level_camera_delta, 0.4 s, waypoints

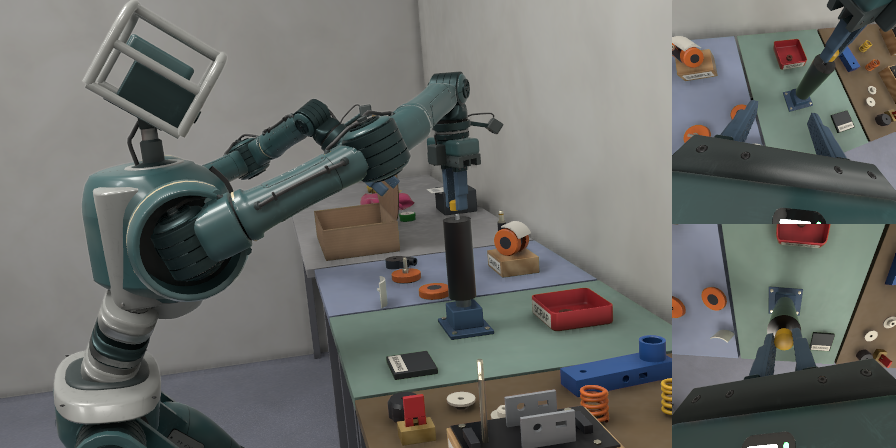R 196 289 1395, 0 100 1, 40 1 -92, 24. L 76 265 1522, 66 71 -25, -35 0 -94, 70. Base. Camera 539, -2 21 98, 99 11 0

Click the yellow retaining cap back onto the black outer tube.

R499514499500500500476
